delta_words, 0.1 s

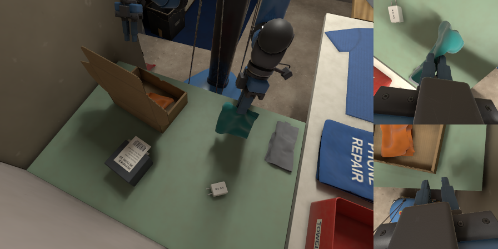R -246 508 680, -11 86 -49, -97 0 22, 22. L 163 504 324, -17 94 -29, 2 30 95, 8. Base. Camera 702, -2 88 47, 100 2 0

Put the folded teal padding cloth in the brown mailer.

R right 0 L right 0 tipaway 0 close 8 B500500500
